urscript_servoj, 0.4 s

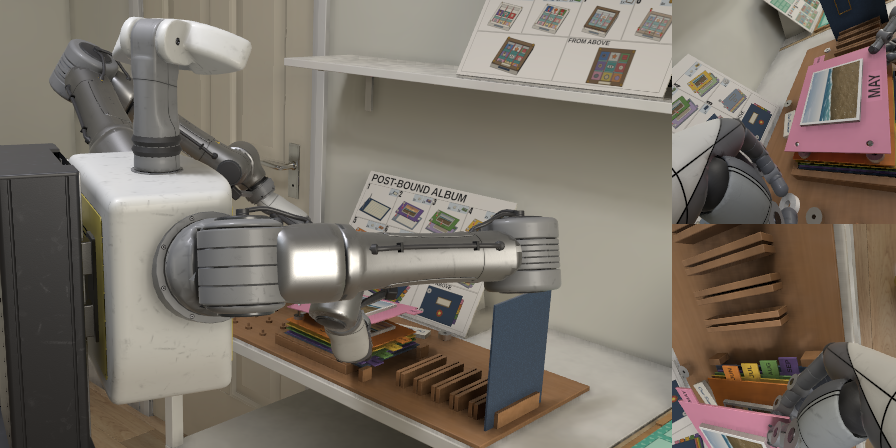R joints 87 22 -91 119 -154 58 73, 465 193 105, 49 87 -4, 11 -10 -99, 0, tips 18 46 134, 25 58 135, 7 58 135, -12 54 130. L joints 45 119 -70 135 93 -20 1, 440 474 138, 0 0 -100, -88 48 0, 4, tips 17 -36 122, 18 -65 124, 7 -47 73, -11 -44 65. Torso joints 673. Base. Camera -233 -1168 697, 41 87 -26, 91 -42 3
servoj([1.5113, 0.3821, -1.5802, 2.0828, -2.6908, 1.0181, 1.2748]) # right
rq_move(255) # right
set_thumb([0.018, 0.046, 0.134]) # right
set_index([0.025, 0.058, 0.135]) # right
set_middle([0.007, 0.058, 0.135]) # right
set_ring([-0.012, 0.054, 0.130]) # right
servoj([0.7868, 2.0773, -1.2268, 2.3503, 1.6298, -0.3567, 0.0202]) # left
rq_move(245) # left
set_thumb([0.017, -0.036, 0.122]) # left
set_index([0.018, -0.065, 0.124]) # left
set_middle([0.007, -0.047, 0.073]) # left
set_ring([-0.011, -0.044, 0.065]) # left
set_torso([0.673])
set_base([0.000, 0.000, 0.0000])

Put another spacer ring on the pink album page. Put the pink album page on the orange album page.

servoj([1.5018, 0.3781, -1.5823, 2.0808, -2.7015, 1.0205, 1.2755]) # right
set_thumb([0.018, 0.083, 0.113]) # right
set_index([0.020, 0.036, 0.124]) # right
set_middle([0.006, 0.047, 0.129]) # right
set_ring([-0.012, 0.052, 0.130]) # right
rq_move(255) # left
set_thumb([0.016, -0.039, 0.121]) # left
set_index([0.019, -0.062, 0.122]) # left
set_base([0.000, 0.000, -0.0002])
